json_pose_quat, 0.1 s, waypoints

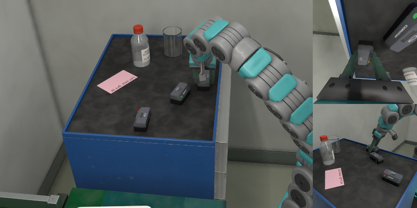R 470 -61 870, 18 -39 -90, 91 41 0, 39. Camera -107 965 1686, 48 -63 -61, -82 -56 -7
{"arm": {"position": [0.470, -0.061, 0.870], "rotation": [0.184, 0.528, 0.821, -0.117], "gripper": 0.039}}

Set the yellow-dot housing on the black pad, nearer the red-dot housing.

{"arm": {"position": [0.470, -0.061, 0.890], "rotation": [0.187, 0.525, 0.822, -0.116], "gripper": 0.031}}
